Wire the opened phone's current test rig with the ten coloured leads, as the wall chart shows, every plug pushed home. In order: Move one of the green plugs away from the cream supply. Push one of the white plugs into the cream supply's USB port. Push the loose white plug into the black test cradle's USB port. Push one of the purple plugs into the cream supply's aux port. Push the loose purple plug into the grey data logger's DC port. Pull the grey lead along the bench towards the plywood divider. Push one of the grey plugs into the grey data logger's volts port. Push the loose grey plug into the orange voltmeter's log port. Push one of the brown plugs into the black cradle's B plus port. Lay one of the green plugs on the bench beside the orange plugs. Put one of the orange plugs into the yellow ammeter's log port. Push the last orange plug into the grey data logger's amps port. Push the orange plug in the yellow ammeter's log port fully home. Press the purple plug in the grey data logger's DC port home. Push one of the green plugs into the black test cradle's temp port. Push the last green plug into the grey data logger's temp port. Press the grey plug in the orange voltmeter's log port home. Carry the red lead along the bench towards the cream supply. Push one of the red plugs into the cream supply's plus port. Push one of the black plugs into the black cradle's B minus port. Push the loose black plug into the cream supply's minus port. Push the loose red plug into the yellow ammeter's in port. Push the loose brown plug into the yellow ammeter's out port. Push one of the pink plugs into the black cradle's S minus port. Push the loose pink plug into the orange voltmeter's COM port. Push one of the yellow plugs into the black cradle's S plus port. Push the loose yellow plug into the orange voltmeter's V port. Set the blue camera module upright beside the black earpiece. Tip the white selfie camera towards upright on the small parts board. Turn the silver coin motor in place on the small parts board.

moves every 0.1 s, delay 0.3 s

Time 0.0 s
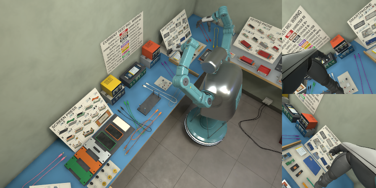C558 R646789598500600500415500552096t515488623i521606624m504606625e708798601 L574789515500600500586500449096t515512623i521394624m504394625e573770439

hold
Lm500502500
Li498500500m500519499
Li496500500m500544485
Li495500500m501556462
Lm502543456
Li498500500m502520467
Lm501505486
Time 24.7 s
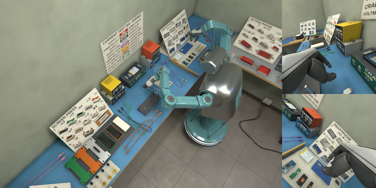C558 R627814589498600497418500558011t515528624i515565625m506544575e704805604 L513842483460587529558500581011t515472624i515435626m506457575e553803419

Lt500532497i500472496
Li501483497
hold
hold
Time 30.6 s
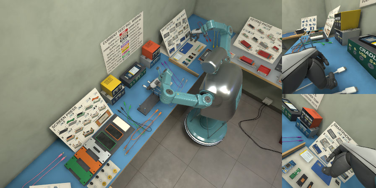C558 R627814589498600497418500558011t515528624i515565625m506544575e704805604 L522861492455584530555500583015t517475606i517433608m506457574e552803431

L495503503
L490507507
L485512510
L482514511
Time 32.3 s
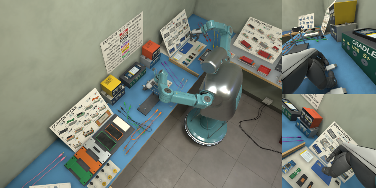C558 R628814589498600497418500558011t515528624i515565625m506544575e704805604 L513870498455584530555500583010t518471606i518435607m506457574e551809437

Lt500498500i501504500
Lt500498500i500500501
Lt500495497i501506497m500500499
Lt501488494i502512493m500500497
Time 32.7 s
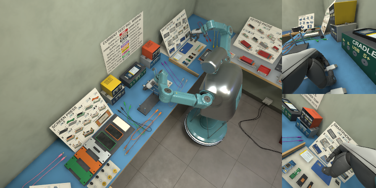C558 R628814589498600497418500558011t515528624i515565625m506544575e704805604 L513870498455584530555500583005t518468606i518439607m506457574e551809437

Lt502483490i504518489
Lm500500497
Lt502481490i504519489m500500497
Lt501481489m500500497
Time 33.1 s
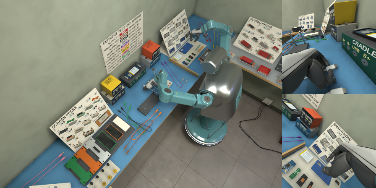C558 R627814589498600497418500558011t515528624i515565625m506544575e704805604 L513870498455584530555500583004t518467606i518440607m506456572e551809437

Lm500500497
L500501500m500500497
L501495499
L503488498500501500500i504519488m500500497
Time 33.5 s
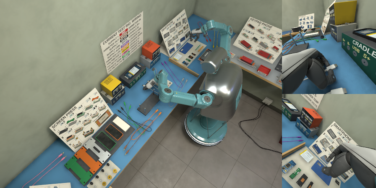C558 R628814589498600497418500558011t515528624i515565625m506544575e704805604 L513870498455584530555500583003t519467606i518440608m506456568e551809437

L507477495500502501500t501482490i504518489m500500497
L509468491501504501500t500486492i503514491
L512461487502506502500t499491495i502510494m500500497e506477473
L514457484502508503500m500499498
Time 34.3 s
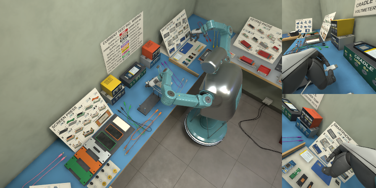C558 R627814589498600497418500558011t515528624i515565625m506544575e704805604 L520848491455581539566500575004t518467606i518440608m506456562e554798421

L514456483502510503500t501485492i500515490
L513456482502509503500t501490494i500511493m500499499e517491466
L509457478502508503500t501492496i500509495e517497466
L503461472502506503500e512511466
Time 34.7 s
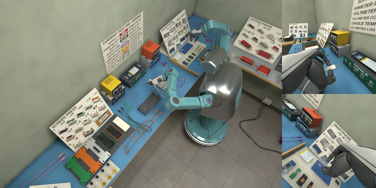C558 R627814589498600497418500558011t515528624i515565625m506544575e704805604 L526829484458577547576501565004t518467606i520441608m506455562e560794406

L492470466501503503500m500500501
L482480461501499502500t501491495i502510494e509523470
L475490460501496501500
L470499461500494500500t501492496i502509495
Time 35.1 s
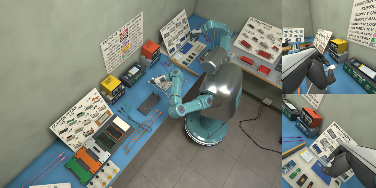C558 R627814589498600497418500558011t515528624i515565625m506544575e704805604 L528812472459574553581503559005t518467606i518440608m506454562e566796392

L467506466499493500500
L465514471499492499500
L463523479499492499500t501491495i502510494
L463529486498492499500
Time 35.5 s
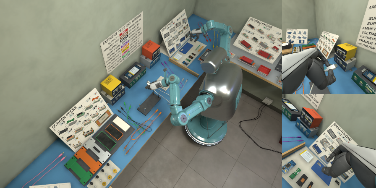C558 R628814589498600497418500558011t515528624i515565625m506544575e704805604 L515811456455574550577503564005t518467606i519441608m506454563e569805383

L465534494497492498500t501488494i502512493
L467537500498493498500t501486493i502514491
L468538503498493498500t501485492i502515490e488500516
L469538503498493498500t502483490i503517488
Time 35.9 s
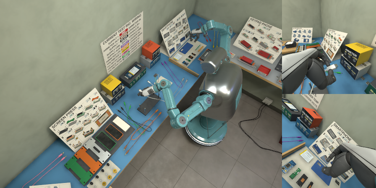C558 R627814589498600497418500558011t515528624i515565625m506544575e704805604 L500822449452576543569503572004t519467606i519441608m506454563e567809383

L469537504498493498500t502481488i504519487
L469538505498494497500
L471535507498496498500t501481489
L474532509498499498500
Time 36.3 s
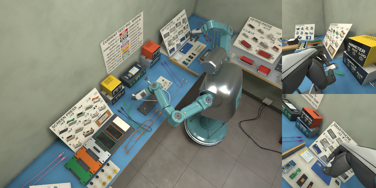C558 R628814589498600497418500558011t515528624i515565625m506544575e704805604 L485841450451580534561503580005t519467606i518441608m506454563e562810390

L476529512498502498500
L477527514498504498500
L479524515498505498500
L481521515499505499500
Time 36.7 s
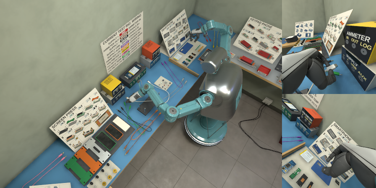C558 R627814589498600497418500558011t515528624i515565625m506544575e704805604 L475853454453582532560504580004t519467607i518441608m506454563e556813400

L484515514
L488509511500501500500
L493504506t501482490i504517489
Lt500486492i503514491m500500499
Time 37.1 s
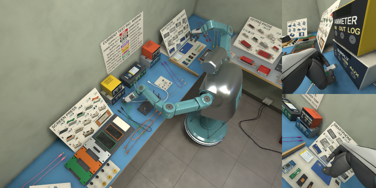C558 R627814589498600497418500558011t515528624i515565625m506544575e704805604 L467862459457584533565504576004t519467607i518441608m506454563e553816409

Lt500490495i502510494
Lt500492496i502509495
hold
L500500500500501500500m500500501
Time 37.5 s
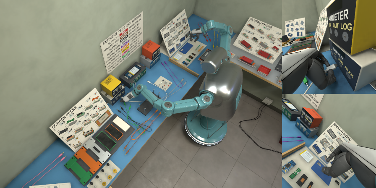C558 R627814589498600497418500558011t515528624i515565625m506544575e704805604 L465863461457584533565504576005t519467606i519441608m506454562e552817411

L499500501500503500500
L498500501500505500500
L497500501500507500500
L497501500500507500500
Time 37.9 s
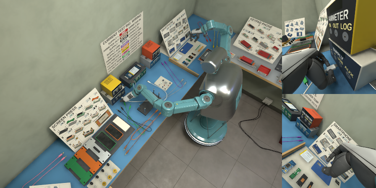C558 R627814589498600497418500558011t515528624i515565625m506544575e704805604 L465863461457584533566504575005t519467606i519441608m506454562e552817411

hold
L500500500
hold
hold
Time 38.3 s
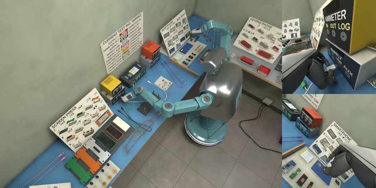C558 R627814589498600497418500558011t515528624i515565625m506544575e704805604 L464863461460584537572504569005t519467606i519441608m506454563e552817409

hold
L498500500
L497499501
L497499502
L497500502
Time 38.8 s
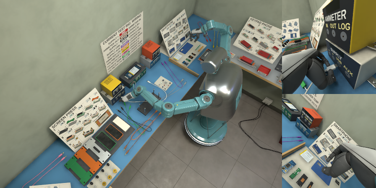C558 R627814589498600497418500558011t515528624i515565625m506544575e704805604 L464863461460584537572504569005t519467606i519441608m506454563e552817409

L497500502
L498500502
L499501501
L499501501e500496502
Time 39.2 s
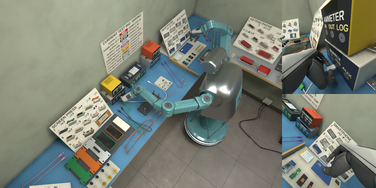C558 R627814589498600497418500558011t515528624i515565625m506544575e704805604 L462863462460584537572504569005t519467606i519441608m506454563e552817411

L498500502
L498499503
Lt501490495i502511493
Lt501488494i502513492
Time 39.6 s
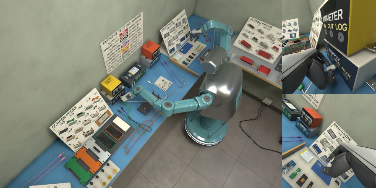C558 R628814589498600497418500558011t515528624i515565625m506544575e704805604 L462863463460584537572504569005t518467606i519441608m506454563e552816412

L499500502t502486492i503515490
Lt502484491i504516489
Lt502482490i504518488
Lt502481489i504519487
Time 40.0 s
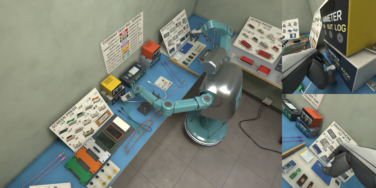C558 R628814589498600497418500558011t515528624i515565625m506544575e704805604 L462863463460584537572504570005t518467606i518441608m506454563e552816412

L500501502
L501501502
hold
L500500503
L498500505
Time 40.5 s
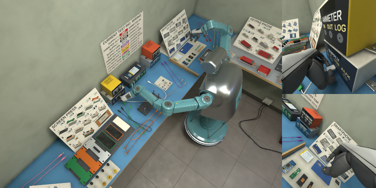C558 R627814589498600497418500558011t515528624i515565625m506544575e704805604 L462863463460584537572504570004t518467606i519441608m506454563e552816412

L496500506
L496500508
L496500508
L496500509
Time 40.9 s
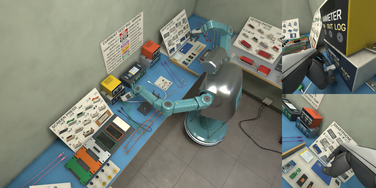C558 R628814589498600497418500558011t515528624i515565625m506544575e704805604 L461863463460584536571504570004t517467606i519441608m506454563e551816413

L496499509
hold
hold
hold
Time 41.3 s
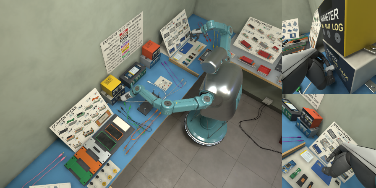C558 R628814589498600497418500558011t515528624i515565625m506544575e704805604 L460864464460584536571504570004t515467606i519440608m506454563e551817415

hold
L501499505t505485492i503516490
L502500504t502494498i501507497
L502500503t499500500i501500500
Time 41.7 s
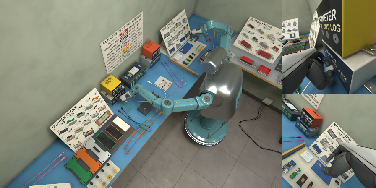C558 R628814589498600497418500558011t515528624i515565625m506544575e704805604 L460863464460584536571504570004t515467606i519440608m506454563e551817415

Lt499501499i501499500
Lt499503501i500498500
Lt500504501i500498500
L503500499500499500500t499505500i499495499m500500501
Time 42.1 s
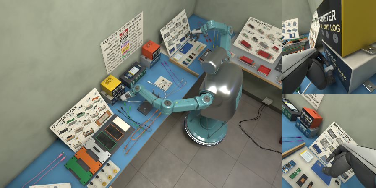C558 R628814589498600497418500558011t515528624i515565625m506544575e704805604 L461863465460584537572504569006t515467606i519439608m506454563e551817415

L505499496501497499500t501503499i499495499m500501505
L507499494501495499500i498495499m500501506
L508499493502494498500t502500500i499499500m500500506
L508499494502495498500m500500506
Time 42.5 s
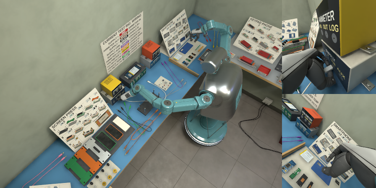C558 R627814589498600497418500558011t515528624i515565625m506544575e704805604 L461863465460584536571504570012t515472607i518435608m506454563e551816414

L506499495501496499500t501500500m500501505
L503500497m500501504
hold
hold
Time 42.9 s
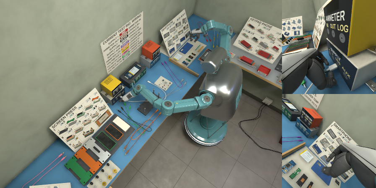C558 R627814589498600497418500558011t515528624i515565625m506544575e704805604 L465863462459584536565500576013t517472606i517433608m506456572e552816412

hold
L500501500
L499502499
L499502499
hold
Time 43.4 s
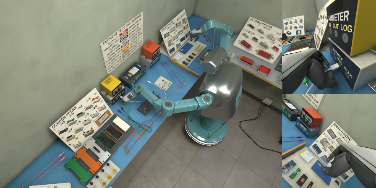C558 R627814589498600497418500558011t515528624i515565625m506544575e704805604 L465863462459584535565500576013t517472606i517433608m506456574e552816412

hold
Lt500498500i500503500
Lt501495500i501505500
hold
Li500505500
Li500505500
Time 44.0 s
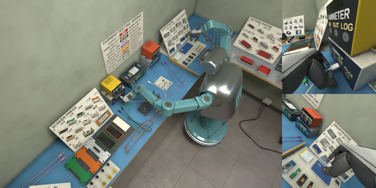C558 R627814589498600497418500558011t515528624i515565625m506544575e704805604 L465863461459584535565500576011t517472606i517434608m506456574e552816412

Lt500499500i501505500
Lt500498500i501505500
Lt500497500i501505500
Lt500499499i500503498
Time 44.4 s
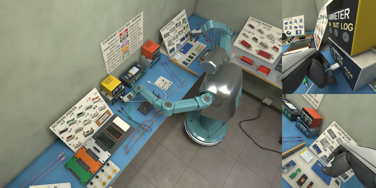C558 R627814589498600497418500558011t515528624i515565625m506544575e704805604 L465863461459584535565500576004t518467606i518440608m506456574e552816412

Lt500493496i501508495m500500498
Lt501487492i502512491m500500497
Lt502486492i503513491m500500497
Lt502484491i504515490m500500497
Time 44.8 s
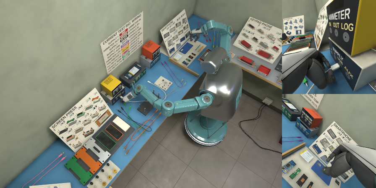C558 R627814589498600497418500558011t515528624i515565625m506544575e704805604 L465863461459584535565500576003t518467607i518442609m506456574e552816412

Lm500500497
Lm500500497
Li503515490m500500497
hold
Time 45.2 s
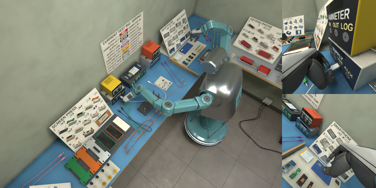C558 R628814589498600497418500558011t515528624i515565625m506544575e704805604 L465863461459584535565500576003t518467607i518442608m506456569e552816412

Lm500500497
hold
L500499501
Li502516490m500499498
L499498500
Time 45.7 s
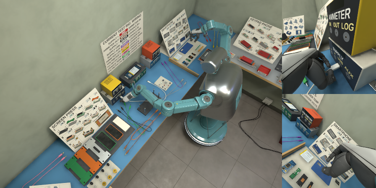C558 R627814589498600497418500558011t515528624i515565625m506544575e704805604 L465863461459584535565500576003t518467607i520442609m506456566e552816411

L499498500
L498499501
L496500503
L495500504
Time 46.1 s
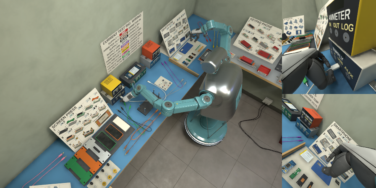C558 R628814589498600497418500558011t515528624i515565625m506544575e704805604 L465863461459584535565500576003t518467607i518442609m506455564e552816411

L494500506
L494500508
L494500509
hold
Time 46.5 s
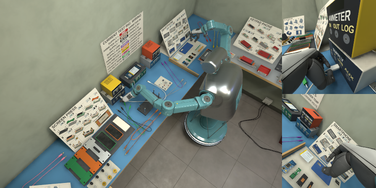C558 R628814589498600497418500558011t515528624i515565625m506544575e704805604 L464863461459584535564500576003t516466606i518442609m506455563e552816413

L497500509
hold
hold
L498500508t502493496i502509495
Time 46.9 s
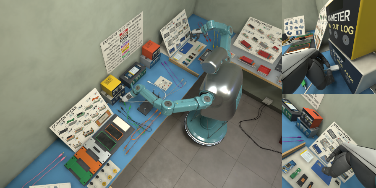C558 R628814589498600497418500558011t515528624i515565625m506544575e704805604 L463863461458584534564500577003t515466606i518441609m506455563e551816413

L500500507t499500500i500501500
Lt500501500i500499500
Lt500502501i500499500
Lt501503500i500498499
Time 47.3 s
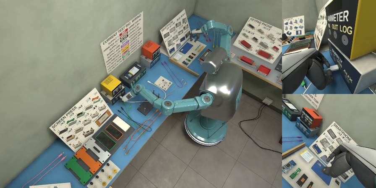C558 R628814589498600497418500558011t515528624i515565625m506544575e704805604 L463862462458584535564500576003t515466606i518440610m506455563e551816413

L500501500t501504500i500498499
L504501498t501508501i499492498m500501504
L507501497t501505501i499494499m500501507
L506500497t502502500i500496499m500502508
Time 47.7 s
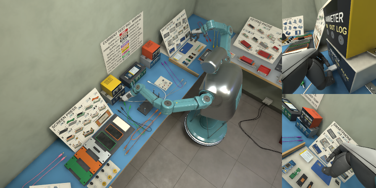C558 R628814589498600497418500558011t515528624i515565625m506544575e704805604 L463863463459584535565500576007t515469606i518438609m506455563e551816414

Li500500499m500500506
Li500501500m500500504
Li500501500
Lm500500502
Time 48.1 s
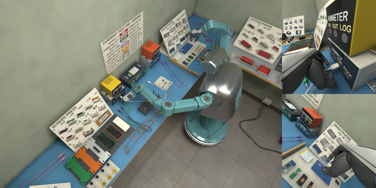C558 R627814589498600497418500558011t515528624i515565625m506544575e704805604 L465863462458584535565500576013t516473606i517432608m506457571e552816412

L499501500
L498502499
hold
L499500500
hold
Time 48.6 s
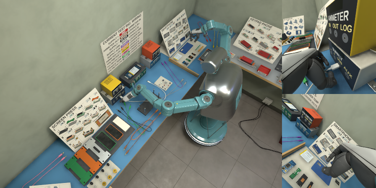C558 R627814589498600497418500558011t515528624i515565625m506544575e704805604 L465863462459584535565500576013t517473606i517433608m506457574e552816412

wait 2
Lt501496500i501505500
hold
Lt501496500i501505500
Li500505500
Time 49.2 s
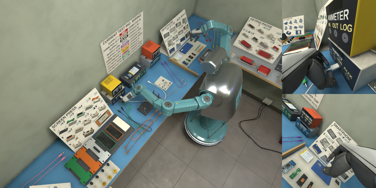C558 R627814589498600497418500558011t515528624i515565625m506544575e704805604 L464863462459584535565500576010t517471606i518435608m506457574e552816412

Lt500498500i500505500
Lt500498500i500505500
Lt500497500i501505500
Lt500497500i500500499
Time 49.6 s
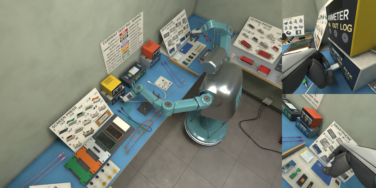C558 R627814589498600497418500558011t515528624i515565625m506544575e704805604 L464863462459584535565500576004t518468606i518441608m506457574e552816412

Lt500496498i501505497m500500499
Lt501491494i502510493m500500497
Lt501487492i503515491
Lt502486492m500500497
Li503516491m500500497
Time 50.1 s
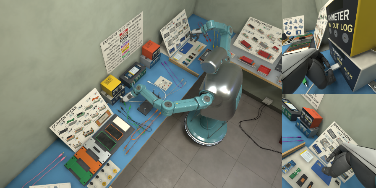C558 R627814589498600497418500558011t515528624i515565625m506544575e704805604 L464863461459584535565500576002t518467606i518442608m507456573e552816412

Lt501485492m500500497
Lm500500497
hold
Lm500500497
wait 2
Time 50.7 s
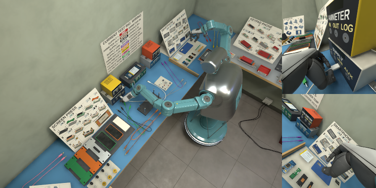C558 R627814589498600497418500558011t515528624i515565625m506544575e704805604 L464863461458584535565500576002t518467607i519442609m507456567e552816412

Lm500500497
L499499500
hold
L499499501m500499499
L498499503
L496500504
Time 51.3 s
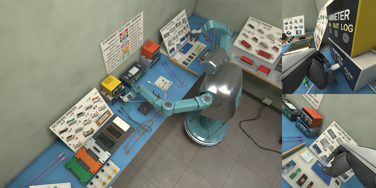C558 R627814589498600497418500558011t515528624i515565625m506544575e704805604 L464863461459584535565500576002t518467607i519442609m507456564e552816412

L495500506
L495500507
L496500508
L496500507
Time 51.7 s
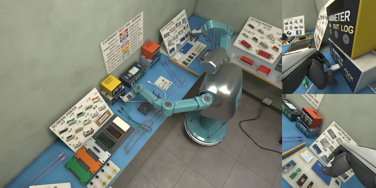C558 R628814589498600497418500558011t515528624i515565625m506544575e704805604 L463863461458584535564500576003t516466607i519442609m507455563e552816413

hold
L497501506
Lt505485491i503516489
hold
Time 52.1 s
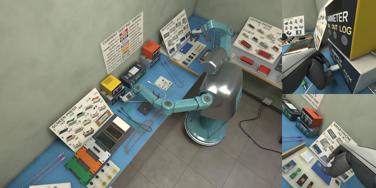C558 R628814589498600497418500558011t515528624i515565625m506544575e704805604 L463862462458584535564500577003t515466607i519442609m507455563e551816414

hold
hold
L500501501t504488494i503512493
L502501499t501496498i501505498
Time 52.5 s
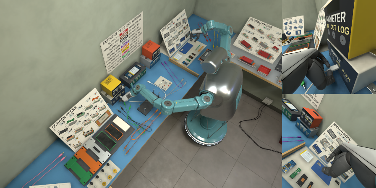C558 R628814589498600497418500558011t515528624i515565625m506544575e704805604 L463862462458584535565500576003t516467607i518442609m507455563e551816414

Lt499500500i499500500
L501499500t498501500i498499500
L505493497t499503500i499497500
L511486494t500504500i500497500
